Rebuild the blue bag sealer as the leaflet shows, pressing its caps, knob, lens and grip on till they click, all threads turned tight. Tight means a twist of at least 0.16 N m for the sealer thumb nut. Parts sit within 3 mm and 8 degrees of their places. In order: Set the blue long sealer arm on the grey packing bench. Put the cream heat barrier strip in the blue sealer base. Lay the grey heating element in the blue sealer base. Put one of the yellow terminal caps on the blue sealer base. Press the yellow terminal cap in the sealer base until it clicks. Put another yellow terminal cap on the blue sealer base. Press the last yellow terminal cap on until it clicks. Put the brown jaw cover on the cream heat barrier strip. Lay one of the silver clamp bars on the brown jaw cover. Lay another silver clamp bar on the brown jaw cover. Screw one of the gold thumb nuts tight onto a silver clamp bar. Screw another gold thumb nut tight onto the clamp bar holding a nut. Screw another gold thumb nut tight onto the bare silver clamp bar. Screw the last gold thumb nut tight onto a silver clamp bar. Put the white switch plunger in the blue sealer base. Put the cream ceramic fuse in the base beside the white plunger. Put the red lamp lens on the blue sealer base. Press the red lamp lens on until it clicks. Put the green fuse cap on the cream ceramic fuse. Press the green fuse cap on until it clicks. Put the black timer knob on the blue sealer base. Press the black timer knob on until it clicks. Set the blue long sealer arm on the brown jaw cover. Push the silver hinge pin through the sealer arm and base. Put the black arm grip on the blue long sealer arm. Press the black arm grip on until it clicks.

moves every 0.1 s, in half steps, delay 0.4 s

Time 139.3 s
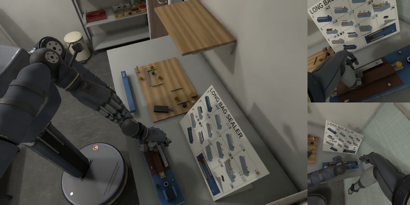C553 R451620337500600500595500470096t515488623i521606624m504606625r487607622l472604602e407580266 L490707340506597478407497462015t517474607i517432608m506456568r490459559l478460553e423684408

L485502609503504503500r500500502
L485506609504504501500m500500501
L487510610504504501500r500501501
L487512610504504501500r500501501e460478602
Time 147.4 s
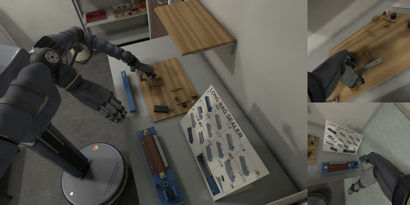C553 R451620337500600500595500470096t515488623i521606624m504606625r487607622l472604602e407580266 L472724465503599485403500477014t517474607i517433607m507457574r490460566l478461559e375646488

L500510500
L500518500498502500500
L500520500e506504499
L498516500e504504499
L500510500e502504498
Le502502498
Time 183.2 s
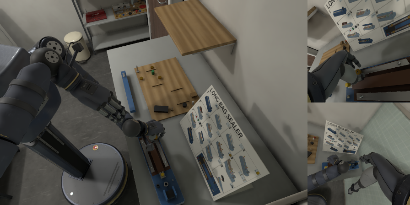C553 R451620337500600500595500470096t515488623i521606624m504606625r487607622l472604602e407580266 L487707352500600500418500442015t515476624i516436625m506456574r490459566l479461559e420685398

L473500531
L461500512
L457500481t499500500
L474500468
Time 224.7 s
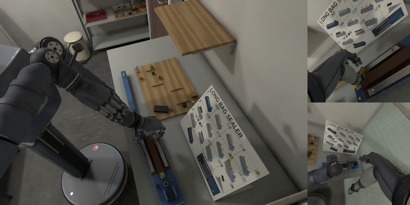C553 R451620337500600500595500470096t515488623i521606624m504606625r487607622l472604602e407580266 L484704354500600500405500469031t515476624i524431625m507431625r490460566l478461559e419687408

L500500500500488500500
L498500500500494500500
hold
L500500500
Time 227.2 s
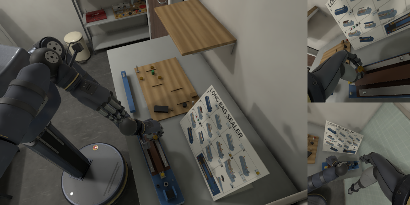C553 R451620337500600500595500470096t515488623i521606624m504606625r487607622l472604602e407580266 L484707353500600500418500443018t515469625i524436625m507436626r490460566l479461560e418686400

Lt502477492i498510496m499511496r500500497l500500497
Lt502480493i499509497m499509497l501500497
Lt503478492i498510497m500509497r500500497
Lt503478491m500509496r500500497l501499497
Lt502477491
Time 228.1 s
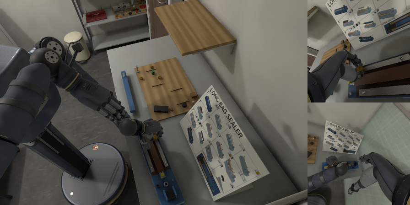C553 R451620337500600500595500470096t515488623i521606624m504606625r487607622l472604602e407580266 L484707353500600500418500443013t515466624i524439625m506438625r490460561l479461555e418686400

L500500502500520500500i497513495
L502500502500522500500t502470487i497514495r499499498l500499499
L502498502500522500500
L502498502500520500500
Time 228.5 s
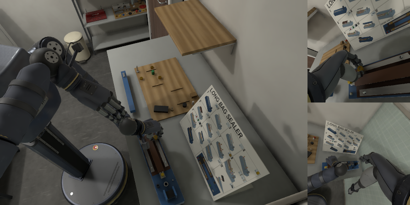C553 R450620337500600500595500470096t515488623i521606624m504606625r487607622l472604602e407580266 L484707353500600500415500448013t516466624i525439625m506438625r490459558l479460552e418687402

L502500502500520500500t499470486i497515494r500498499l500499499
L502500500500522500500
L502500500500522500500
L502500502500522500500
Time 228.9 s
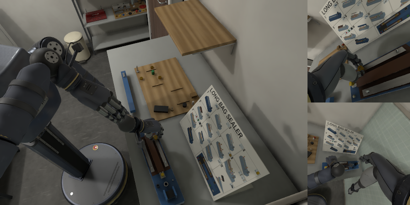C553 R450620337500600500595500470096t515488623i521606624m504606625r487607622l472604602e407580266 L484707354500600500408500461013t519466624i525439625m506438624r490458556l478459551e417687407

L502500502500522500500t496470486e506496528
L502498502500520500500
hold
Lt493470486m499510495
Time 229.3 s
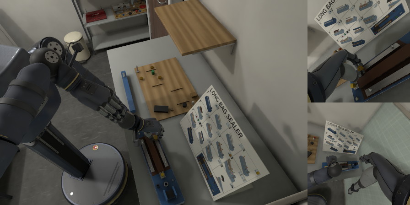C553 R451620337500600500595500470096t515488623i521606624m504606625r487607622l472604602e407580266 L484707354500600500403500476012t520466624i524439625m506439624r490457555l478458550e417687411

L502500500500502500500
hold
Lt492471486
hold
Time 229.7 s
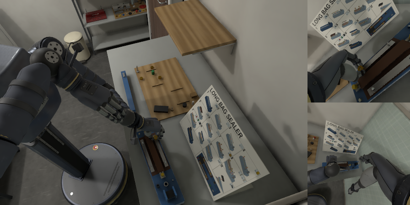C553 R451620337500600500595500470096t515488623i521606624m504606625r487607622l472604602e407580266 L484707354500600500401500484012t520466624i524439625m506439624r490457555l478458550e418687414

hold
L500500500500500500500t491471486
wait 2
Lt490471486
L500500500500500500500
hold
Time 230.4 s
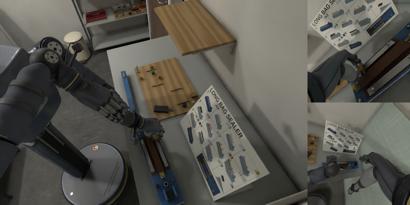C553 R451620337500600500595500470096t515488623i521606624m504606625r487607622l472604602e407580266 L484708353500600500401500484012t519466624i524439625m505439624r490457555l478458550e418687414

hold
Lt491472487i497514495m501513495
hold
hold
Lt495483493i499507497m500509496
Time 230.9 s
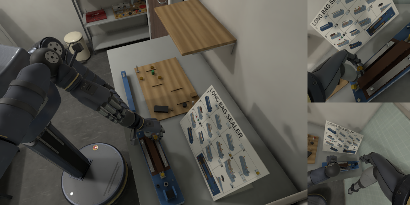C553 R451620337500600500595500470096t515488623i521606624m504606625r487607622l472604602e407580266 L484708353500600500401500483011t517465624i524440625m505437624r490457555l478458550e418687413

Lt499497499i500501499m499502499
Lt500501500i500499500m499499500
Lt499502500i500498500m500497500
Lt499503500i500497500m500496500
Lt498508500i500494500m500494500r500501501l500501501
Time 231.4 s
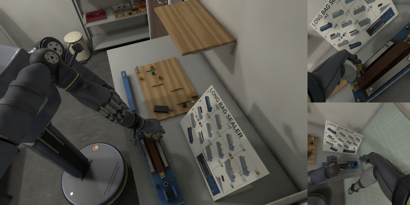C553 R451620337500600500595500470096t515488623i521606624m504606625r487607622l472604602e407580266 L484708353500600500401500483012t516466624i524441624m506437625r490457555l478458550e418687413

Lt497509500i499493500m501497500r500501502l501503503
Lt496510501i499495501m501500501r500502506l500501504
L498500502500498500500t496508501m501501500r500501504l501501503
L500500502500492500500t497506501r500501507l501501505
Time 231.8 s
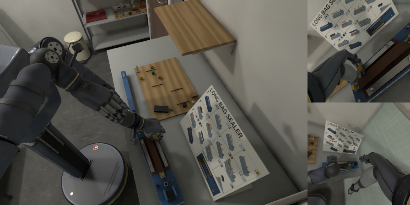C553 R451620337500600500595500470096t515488623i521606624m504606625r487607622l472604602e407580266 L484707353500600500401500483017t518468624i525437624m505433625r490457555l478458550e418687413

L502502502500486500500r500501505l501501504
L500502500500478500500r500501503l500500503
L500502498500474500500t500501500r500500502l500500502
L500502498500472500500t501500500r500500501
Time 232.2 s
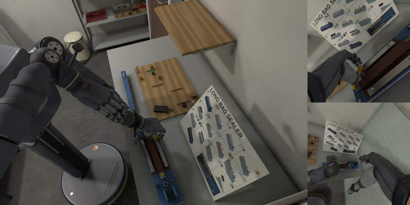C553 R451620337500600500595500470096t515488623i521606624m504606625r487607622l472604602e407580266 L484707354500600500402500482031t514477624i524431625m506431625r490459561l478460555e418687413

L500502498500470500500t502499500
L500502498500470500500t503498501
L501502496500472500500t503497501
L501502496500476500500
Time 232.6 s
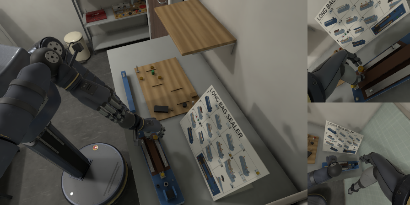C553 R451620337500600500595500470096t515488623i521606624m504606625r487607622l472604602e407580266 L484707354500600500406500467033t512479624i524431625m506431625r490460566l479461559e418687408

L500502498502484500500t503497500
L500502498502492500500t504498500
hold
Lt503499499
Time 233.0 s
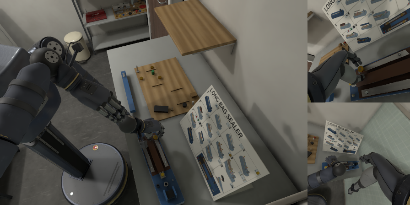C553 R450620337500600500595500470096t515488623i521606624m504606625r487607622l472604602e407580266 L484707353499600500415499448031t513477625i524431625m506431625r490460566l479461559e418686401

L500502500500500498500
hold
hold
Lt499496500i500505500m500504500
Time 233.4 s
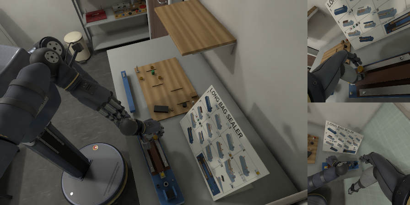C553 R451620337500600500595500470096t515488623i521606624m504606625r487607622l472604602e407580266 L484707353499600500418499443029t515475625i524431625m506431625r490460566l479461559e418686400

L502502500t498497500
Lt498497500i500505500m500504500
Lt499497500i500506500m500504500
Lt499497500i500505500m500504500
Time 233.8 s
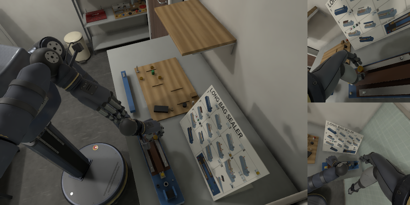C553 R451620337500600500595500470096t515488623i521606624m504606625r487607622l472604602e407580266 L484707353500600500418500443027t517474624i524432626m506432625r490460566l479461559e418686400

Lt500496500i500506500m500499500
Lt500496500i500500499
Lt500499500i500502499m500501500
L498500502500506500500t501487496i498508497m499508497r500500499l500499499
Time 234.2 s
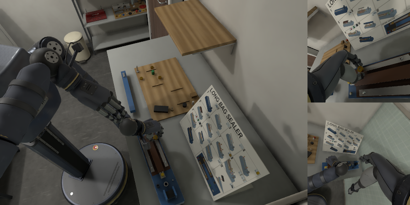C553 R451620337500600500595500470096t515488623i521606624m504606625r487607622l472604602e407580266 L484707353500600500418500443019t515472624i524439626m506436625r490460566l479461559e418686400

L498500502500514500500t503475490i497516495m499514494r500500497l501500497
L498500502500518500500t503471488i497517494m499515494l501500497
L498498502500518500500t503469486i496518492m500515493r500500497l501499497
L500498502500518500500t502471487m500513494r500500497l501499497
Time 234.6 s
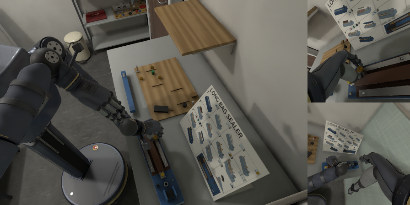C553 R451620337500600500595500470096t515488623i521606624m504606625r487607622l472604602e407580266 L484707353500600500418500443017t515470624i524440625m506436625r490460566l479461559e418686400

L500498502500520500500t501470486i496519492m500513494r500500497
L498498502500520500500t501468485m499514493r500500497l500500498e505500526
L497498503500518500500r500499497l500500498
L499498504498518500500t500469485
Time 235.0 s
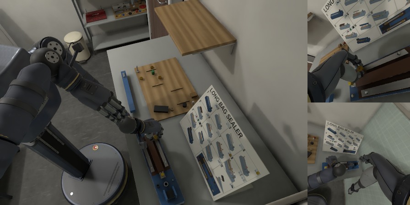C553 R451620337500600500595500470096t515488623i521606624m504606625r487607622l472604602e407580266 L484708353500600501410500456013t517468624i523440625m506439624r490460562l479460555e417687404

L500498502498518500500t499469485i497521491r500499498l500499498
L500498502500518500500
L500498502500518500500t497469486m501513494r499499498
L501498504500518500500t496470486i493515493m501515493l500499499
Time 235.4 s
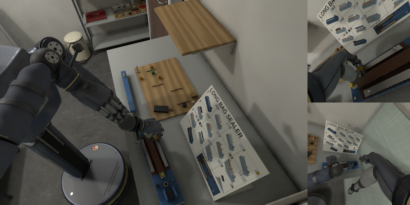C553 R451620337500600500595500470096t515488623i521606624m504606625r487607622l472604602e407580266 L484708353500600500405500469012t519467624i523440626m505440624r490459558l479460553e418687409

L501498506500518500500
L501498506500518500500
L500498508500518500500
L500498508500518500500
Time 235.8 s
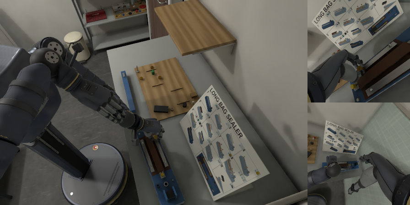C553 R451620337500600500595500470096t515488623i521606624m504606625r487607622l472604602e407580266 L484708353500600500402500481009t519466623i527445624m506439625r490458556l478459551e418687413

L500498508500518500500
L500498508500518500500t494471486i496516493r500499500
L500498508500518500500
L500498508500518500500
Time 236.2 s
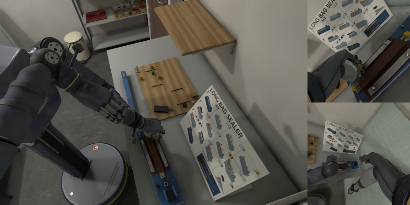C553 R451620337500600500595500470096t515488623i521606624m504606625r487607622l472604602e407580266 L484708353500600500400500495010t520466623i524443625m506439625r490458556l478458551e418687417

L500498508500516500500
L500498508500510500500t491471486
hold
hold
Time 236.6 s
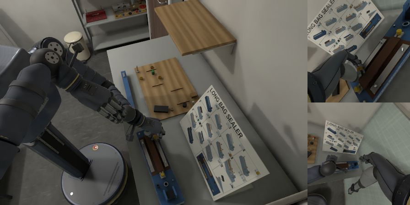C553 R451620337500600500595500470096t515488623i521606624m504606625r487607622l472604602e407580266 L484708353500600500400500508009t521465623i524443625m506439625r490457556l478458551e418686420

Lt489471486
hold
Lt488471486
hold
Lt487471486
Lt494478491i497512495m500511495
L500496508t496492498i499504499m500504499
Lt500501500i500499500m500499500
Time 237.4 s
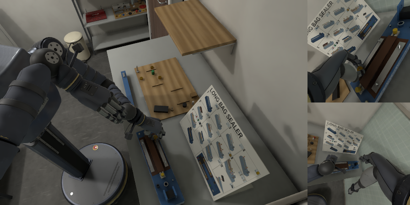C553 R451620337500600500595500470096t515488623i521606624m504606625r487607622l472604602e407580266 L484708353500600500401500512010t521465623i524443625m506439625r490457556l478458551e419686422

L501494506t499502500i500499500m500498500
L501492506t498503499i500498499m500497499
L503488505t498504499i499497499m500496499
L503482505t495508500i500492499m500493500r500500503l500502504
L502472502t495507501i499492500m500495501r500501504l500501503
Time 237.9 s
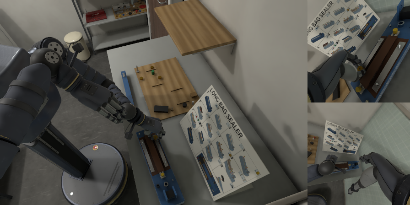C553 R451620337500600500595500470096t515488623i521606624m504606625r487607622l472604602e407580266 L484707353500600500401500512014t523467624i525439626m506437625r490457556l478458551e419686422

L500468500t496504501i500495500r500502507l501502505
L498478498t497501501l501501503
Li500501500r500499503l500500502
Lr500500502l500500502
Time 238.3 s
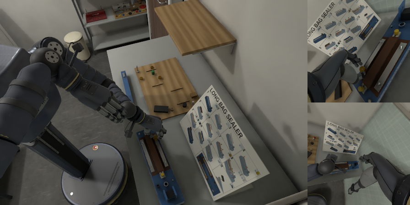C553 R451620337500600500595500470096t515488623i521606624m504606625r487607622l472604602e407580266 L484704354500600500401500512029t518475623i524431625m506431625r490458559l478460553e420685422

Lr500500502
hold
Lt500504501i499494502m500504498l501500501
Lt499515502i497483503m499517486
Lt500527500i495472500m499523470l500500501
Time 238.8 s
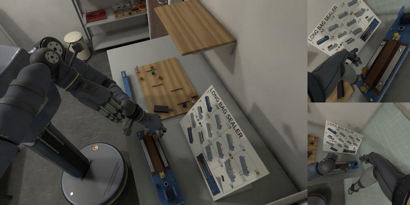C553 R451620337500600500595500470096t515488623i521606624m504606625r487607622l472604602e407580266 L484701354500600500401500512030t515476624i524431625m506430625r490459565l478461558e421685421

Lt500530498i493472497m500518461r500501501
Lt500522497i494482496m501508467l500500501
Lm501502484
Lm501502493
Lm500500496
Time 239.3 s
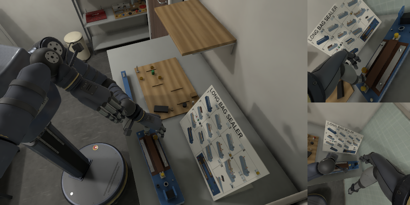C553 R451620337500600500595500470096t515488623i521606624m504606625r487607622l472604602e407580266 L484701354500600500401500512051t515496626i520407627m505452601r490459565l479461559e421685421

L500498502t501492501i500504501m500500497
L502490511t501484501i500511501
L503480523502498500500t500485501i500512501e508490518
L505484544500494502500t500488500i500513500
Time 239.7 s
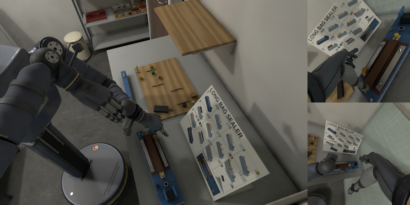C553 R451620337500600500595500470096t515488623i521606624m504606625r487607622l472604602e407580266 L484701354500600500401500512071t515512623i515395624m506457577r490460566l479461559e421685421

L505496564500492502500t500486500i500513500
L506508585500490502500t500486500i500513500
L508514598500490500500t500487500i500513500
L509518602500488500500t500499500i500505500
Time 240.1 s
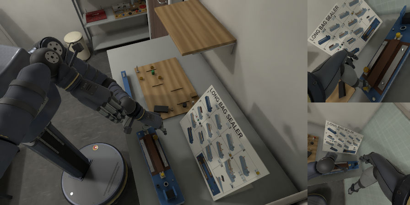C553 R451620337500600500595500470096t515488623i521606624m504606625r487607622l472604602e407580266 L485698357500600500401500511050t515497624i515407625m506456575r490460566l479461559e422683424

L506520604502488500500t501490498i501512498m500500498r500500498l500500499
L507518602502488500500t499500500i500503500m500500499r500500499l501500500
L507518602500488500500t499498500i499503500m500500501r500500501
L507518602500486500500t501489498i501511498m501500500r500499500e465480566
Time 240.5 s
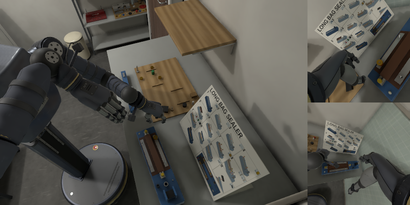C553 R451620337500600500595500470096t515488623i521606624m504606625r487607622l472604602e407580266 L486700376499600500400499504026t515481624i515424625m506456574r490460566l479461559e416683438

L507518602500486500500t503472491i504528491m500500497r500500497l500500498
L507516602500488502500t500495500i500504500m500499500r500500499l499500500
L507514602502488502500t499512503i498487504m500500502r500500501l500500501
L507514602502488500500i497482505m500500502r500500502
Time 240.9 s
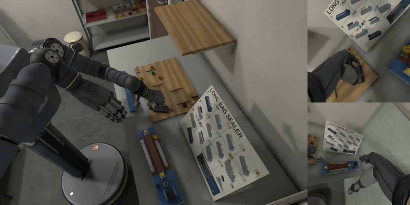C553 R451620337500600500595500470096t515488623i521606624m504606625r487607622l472604602e407580266 L488704398499600500400499495021t515478624i515429625m506457574r490460566l479461559e408680453

L506514604500488500500
L504512603500488500500
L504510603500488500500
L504510603500488500500
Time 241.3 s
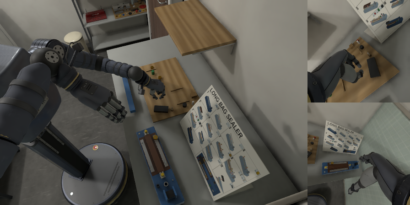C553 R451620337500600500595500470096t515488623i521606624m504606625r487607622l472604602e407580266 L489708420498600500401498485012t515472624i516434625m507456574r490460565l479461559e400675464

L502510603502488498500
L503512601502488498500
L502512597500488500500e483478521
L501514582500490500500
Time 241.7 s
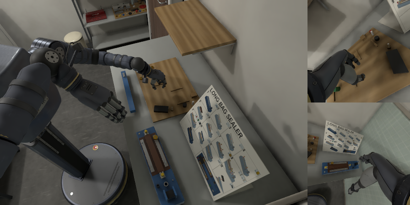C553 R451620337500600500595500470096t515488623i521606624m504606625r487607622l472604602e407580266 L490710442498600499403498477020t515478624i515429626m506456574r490460566l479461560e394669472

L500516566502492498500
L499520543
L499520524502498498500
L500514510
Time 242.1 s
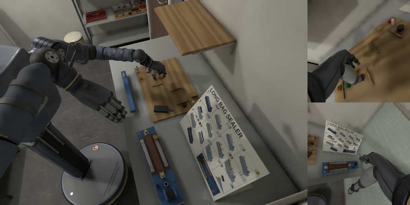C553 R451620337500600500595500470096t515488623i521606624m504606625r487607622l472604602e407580266 L491713463498600499405498468021t515478624i515429626m506456574r490460566l479461560e390665476

hold
hold
hold
hold
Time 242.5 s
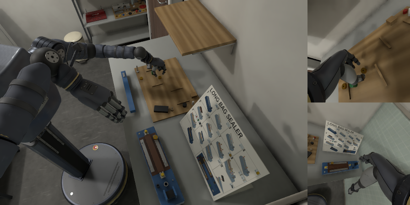C553 R451620337500600500595500470096t515488623i521606624m504606625r487607622l472604602e407580266 L491717472499600500406499466021t515478624i515429626m506456574r490460566l479461560e389666476

hold
L500506500
L500514500498500500500
L500524500
L498528500
L500522498
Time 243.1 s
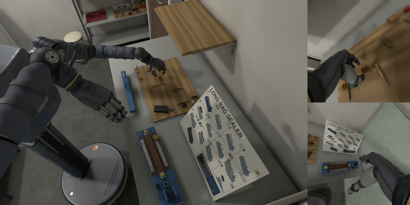C553 R451620337500600500595500470096t515488623i521606624m504606625r487607622l472604602e407580266 L491718472500600500406500466021t515478624i515429626m506456574r490460566l479461560e389666476

L500514500500498498500
hold
L498502500500500500500
hold
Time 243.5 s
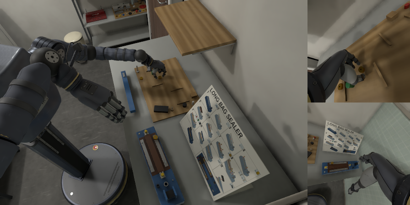C553 R451620337500600500595500470096t515488623i521606624m504606625r487607622l472604602e407580266 L491723471500600499406499466021t515478624i515429626m506456574r490460566l479461560e388668474

hold
Lt500495500i500505500
Lt500494500i500506500
Li500506500
Lt500495500i500507500
